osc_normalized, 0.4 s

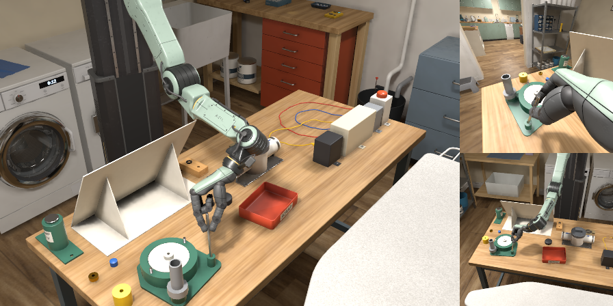R 727 -88 983, 46 -28 -84, -49 -87 2, 0, tips 19 45 148, 22 65 150, 8 54 76, -13 52 67. Base. Camera 1599 -528 1819, -73 43 -53, 51 86 -1

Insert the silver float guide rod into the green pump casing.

[0.092, -0.015, 0.012, 0.000, 0.000, 0.000, 1.00, 0.000, 0.000, 0.000, 0.000, 0.000, 0.000, 0.000, 0.000, 0.000, 0.000, 0.000, 0.000, 0.000, 0.000, 0.000]
